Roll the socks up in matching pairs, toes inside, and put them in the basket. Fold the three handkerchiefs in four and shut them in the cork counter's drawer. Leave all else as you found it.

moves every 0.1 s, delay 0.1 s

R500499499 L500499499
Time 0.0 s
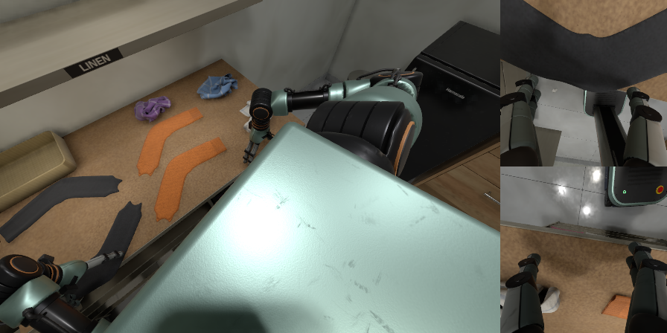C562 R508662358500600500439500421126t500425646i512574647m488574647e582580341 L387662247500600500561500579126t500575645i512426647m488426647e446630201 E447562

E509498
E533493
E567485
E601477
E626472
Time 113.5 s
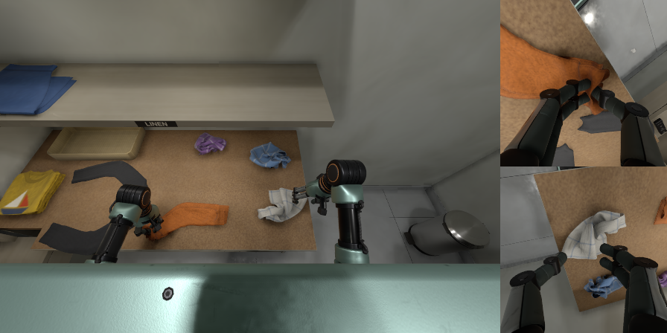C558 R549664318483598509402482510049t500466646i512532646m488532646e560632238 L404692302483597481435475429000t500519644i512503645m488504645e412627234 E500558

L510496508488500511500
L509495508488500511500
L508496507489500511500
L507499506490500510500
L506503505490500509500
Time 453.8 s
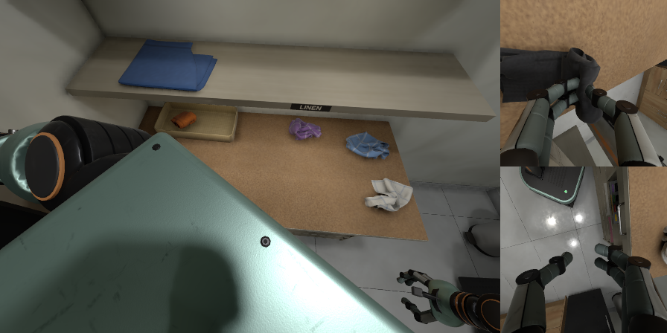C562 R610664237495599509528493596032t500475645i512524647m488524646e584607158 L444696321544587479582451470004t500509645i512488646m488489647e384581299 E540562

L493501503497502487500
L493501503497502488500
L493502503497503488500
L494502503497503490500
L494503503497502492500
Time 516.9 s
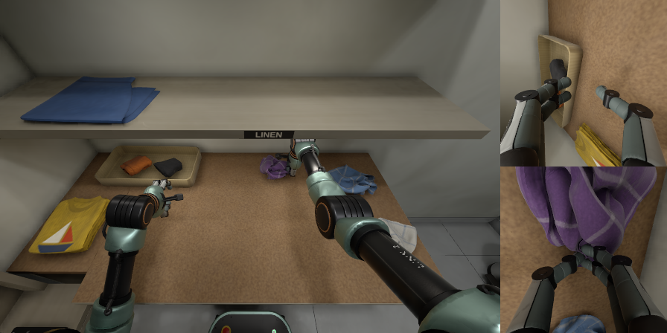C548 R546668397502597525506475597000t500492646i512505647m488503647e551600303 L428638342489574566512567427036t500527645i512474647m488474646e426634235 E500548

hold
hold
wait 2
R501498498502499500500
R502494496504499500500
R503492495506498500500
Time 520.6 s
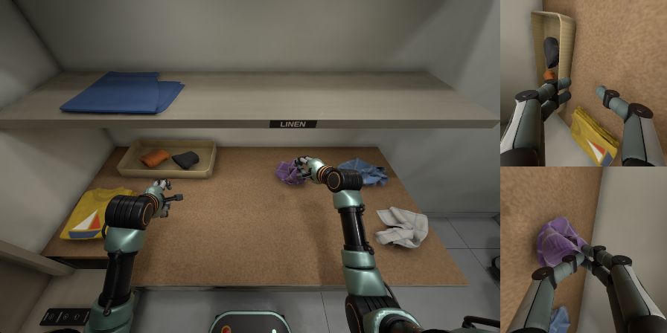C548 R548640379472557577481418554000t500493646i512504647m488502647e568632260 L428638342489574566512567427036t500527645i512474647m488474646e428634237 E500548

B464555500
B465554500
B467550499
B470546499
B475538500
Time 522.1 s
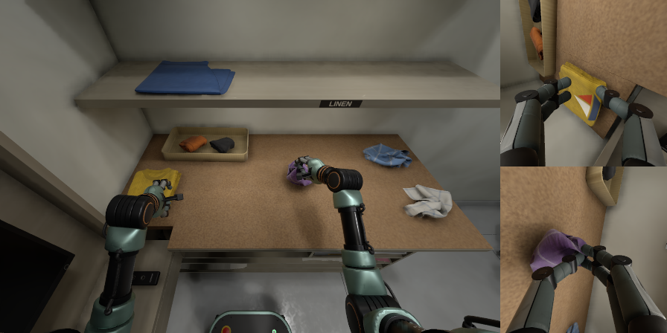C548 R549640379472557577481418554000t500493646i512504647m488502647e566632259 L428638343489574566512567427036t500527645i512474647m488474646e426634236 E500548

hold
hold
R500495499e500497501 L500496499e500497501
R500489499e500490501 L500489499e500490501
R500482499e500482500 L500482499e500483500
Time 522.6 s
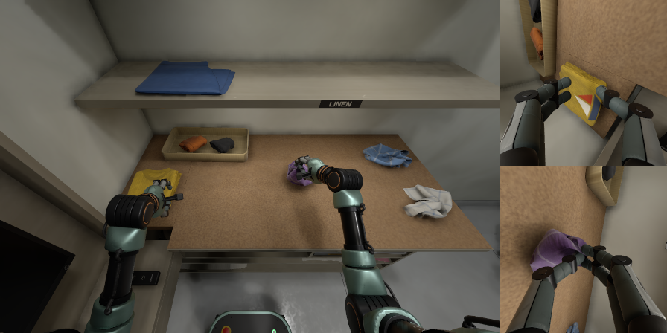C548 R548640379472557577481418554000t500493646i512504647m488502647e565632258 L428638343489574566512567426036t500527645i512474647m488474646e426634235 E500548

R500476499e500478501 L500476499e500478501
R500471498e500477502 L500471498e499477504
R500471499e500477502 L500471499e499478504
R500476499e500478501 L500476499e500478502
R500479499e500478501 L500479499e501478500
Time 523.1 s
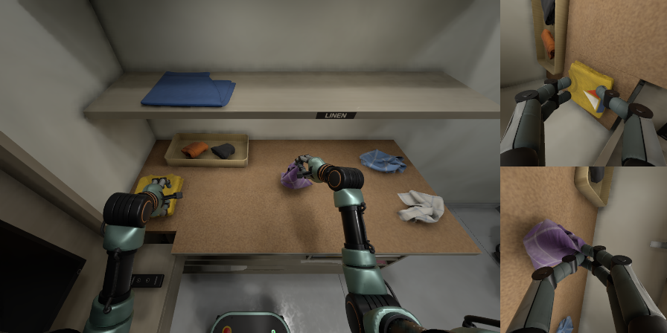C548 R548639379472557577481418554000t500493646i512504647m488502647e565633259 L428636343489574566512567427036t500527645i512474647m488474646e425635237 E500548

R500478499e500478501 L500479499e501478500
R500476499e500478501 L500477499e500478500
R500477499e500478501 L500478499e500478500
R500478499e500478500 L500478499e501478500
R500479499e500478500 L500479499e501478499
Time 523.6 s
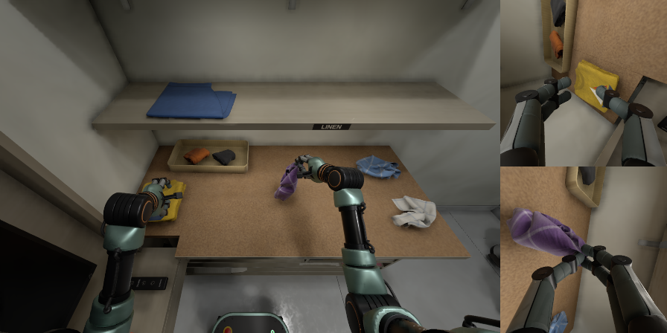C548 R548639379472557577481418554000t500493646i512504647m488502647e565633259 L428636343489574566512567427036t500527645i512474647m488474646e425635237 E500548

R500483499e500479499 L500483498e501479497
R500488499e500484499 L500488498e501484497
hold
hold
L500499500
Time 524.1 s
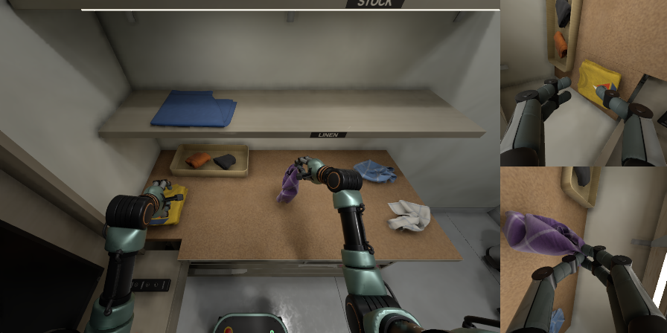C548 R548641379472557577481418554000t500493646i512504647m488502647e565632259 L428638342489575566512567426036t500527645i512474647m488474646e426634235 E500548

hold
hold
E500499
E500490
E500478
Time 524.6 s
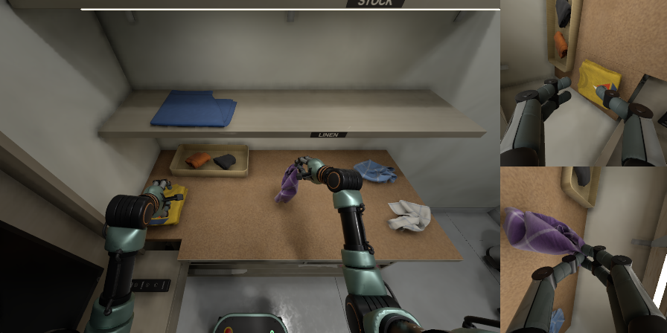C547 R548641379472557577481418554000t500493646i512504647m488502647e565632258 L428638342489574566512567427036t500527645i512474647m488474646e426634235 E500547

E500473
hold
hold
hold
hold
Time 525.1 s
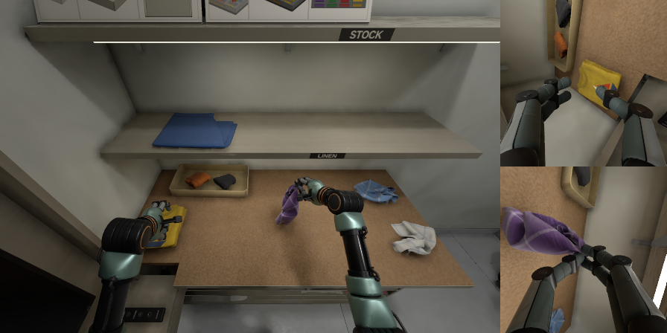C542 R548642378472557577481418554000t500493646i512504647m488502647e565633257 L428640342489574566512567427036t500527645i512474647m488474646e426635234 E500542

hold
hold
hold
hold
hold
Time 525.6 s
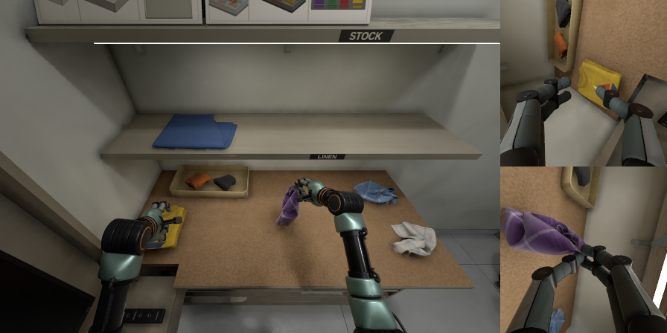C542 R548642378472557577481418554000t500493646i512504647m488502647e565633257 L428640342489574566512567427036t500527645i512474647m488474646e426635234 E500542

hold
hold
hold
hold
R493495493501497501500 L508504496503507499500t500502500i500498500m500498500
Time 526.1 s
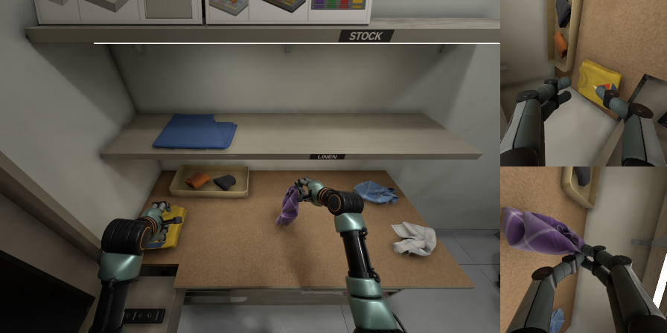C542 R548642378472557577481418554000t500493646i512504647m488502647e565633257 L428640342489574566512567427036t500527645i512474647m488474646e426635234 E500542

R486491488502493502500 L516509493506514497500
R482489484503491502500 L520512491508517496500
R483490484503492502500 L520512491508516496500
R482490485503492502500 L520513492508517496500
R483491487502491502500 L520512493508517496500
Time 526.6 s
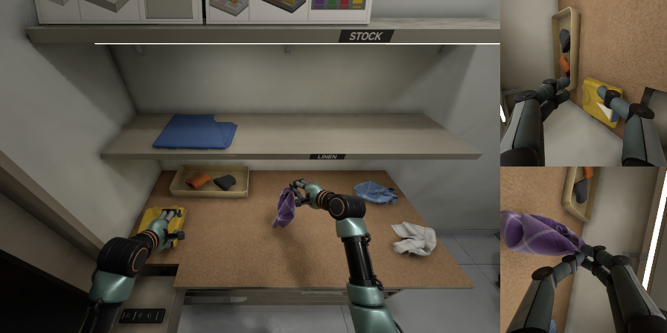C542 R541638373462553575477415548000t500493646i512504647m488502647e565634254 L437645339510567574499574433040t500529645i512472647m488472646e419633223 E500542

R483490487502491502500 L520513493508517496500
R483490486503491502500 L520513492507517496500
R484491485503492502500 L520512492507517496500
R483490485503492502500 L520512492508517496500
R483490486503491502500 L520512493508517496500
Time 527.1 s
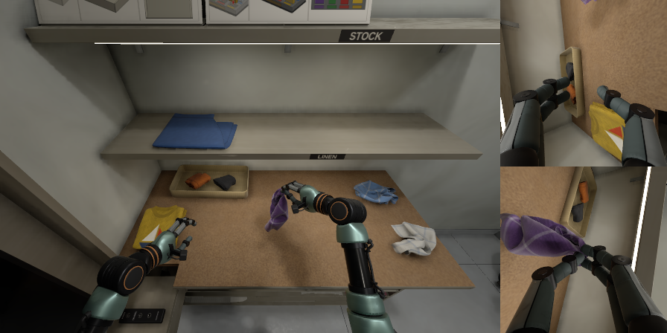C542 R532634365449549571473413540000t500493646i512504647m488502647e563635251 L448652335537555575485583446040t500529645i512472647m488472646e412628214 E500542

R483490487502491502500 L520512493507517496500
R483490486502491502500 L521513493507517496500
R483490486503492502500 L520512494508517496500
R483490486503492502500 L520512494508517496500
R483491486502491502500 L520511493508517496500
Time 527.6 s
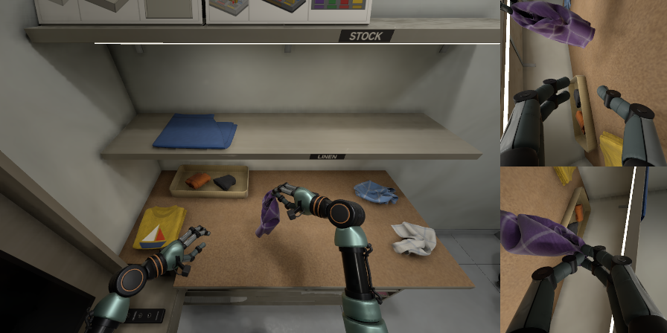C542 R522629358437544565470410532000t500493646i512504647m488502647e559636248 L459658332562541567478591464040t500529645i512472647m488472646e413628214 E500542

R483490486502491503500 L521511493508517496500
R483490486503491502500 L521512494508518497500
R483490486503492502500 L521512494508518497500
R484491487502492502500 L519510494507516497500
R490494491 L513506496505510497500
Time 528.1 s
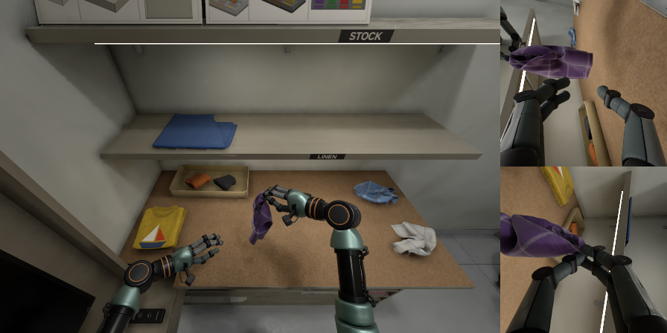C542 R512624352427538556469408523000t500493646i512504646m488502647e554636247 L470665329582528549476596484040t500529645i512472647m488472646e419632221 E500542

R497497496501498501500 L505502498502504499500
L501500498
hold
hold
hold
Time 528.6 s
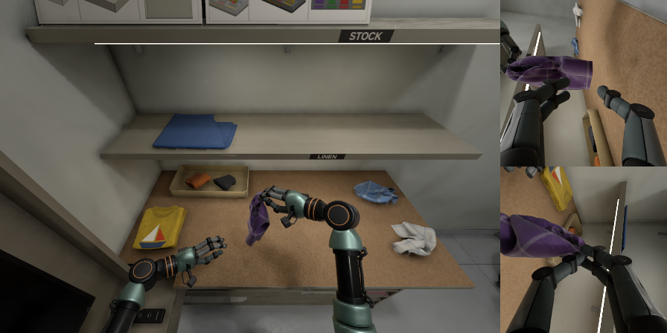C542 R511623350424537554470407521000t500493646i512504646m488502647e552636247 L472666328586526545477597488040t500529645i512472647m488472646e421633224 E500542

hold
hold
hold
L501499499
hold
